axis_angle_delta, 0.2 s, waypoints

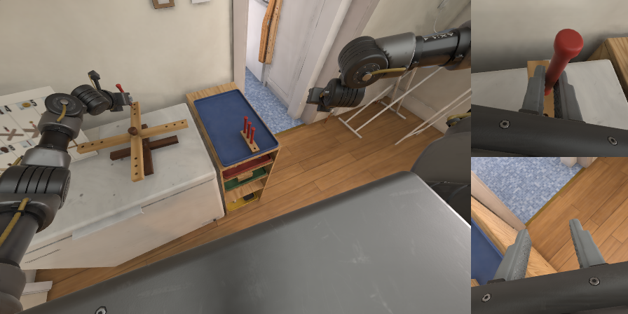R 512 -487 1080, 64 -37 -67, -50 -86 0, 46. L 850 236 1018, 78 -21 -59, -25 -97 1, 12. Base. Head -19 57. Camera 117 -23 1485, 52 -18 -84, -32 -95 0

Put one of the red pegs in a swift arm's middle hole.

right position: 0.0 0.0 0.0
left position: 0.5 0.2 -0.6; rotation: 0.16 -0.42 0.89 0.8; gripper: 0.0
base: 0.0 0.0 0.0
